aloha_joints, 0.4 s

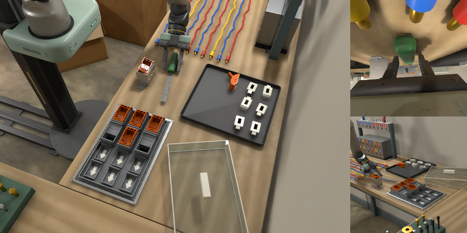R joints -20 51 8 108 -65 63 -21, 502 47 19, 13 -75 -64, 98 17 0, 45. Torso joints 576. Base. Camera 774 -690 814, -19 54 -82, 94 35 2
[-0.345, 0.897, 0.143, 1.888, -1.129, 1.102, -0.363, 0.41, 0.576, 0.000, 0.000, 0.000]

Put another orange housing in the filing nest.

[-0.346, 0.897, 0.143, 1.888, -1.128, 1.102, -0.363, 0.28, 0.576, 0.000, 0.000, 0.000]
